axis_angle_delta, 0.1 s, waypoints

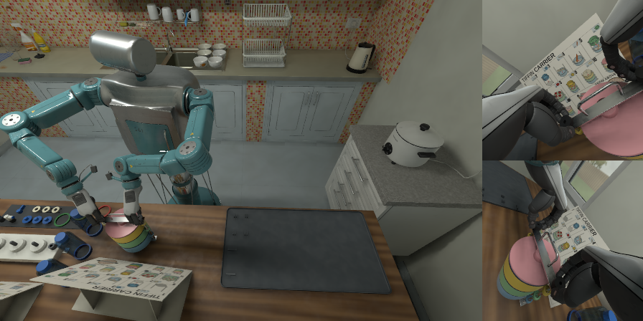R 479 -84 210, -1 0 -100, 70 72 -1, 19, tips 14 30 124, 21 64 125, 4 64 125. L 450 70 210, 0 1 -100, -93 -37 0, 19, tips 16 -31 124, 21 -66 125, 4 -64 124. Base. Camera 773 548 991, -66 -13 -74, -19 98 0

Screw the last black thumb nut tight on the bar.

right position: -0.1 0.2 0.0; rotation: 0.00 0.00 -1.00 23.1; gripper: 0.5; thumb: 0.2 1.2 -0.3; index: -0.1 -1.2 -0.3; middle: 0.1 -0.6 -0.2
left position: -0.2 0.1 0.1; rotation: -0.01 0.02 -1.00 22.9; gripper: 0.5; thumb: 0.0 -1.1 -0.3; index: 0.0 1.1 -0.3; middle: 0.0 0.4 -0.1
base: 0.0 0.0 0.0
